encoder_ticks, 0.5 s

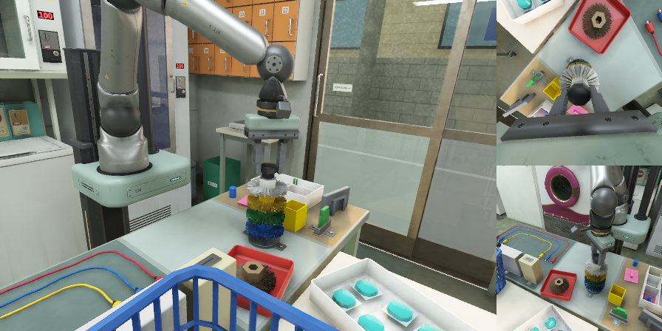R joints 27 31 47 101 -25 60 -114, 540 68 186, 0 0 -100, -61 -79 0, 41. Torso joints 517. Camera 891 -462 399, -58 75 -31, 78 62 4
2360,2398,2582,3192,1759,2732,754,41,517

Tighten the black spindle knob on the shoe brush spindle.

2254,2354,2428,3195,1856,2701,1392,31,517
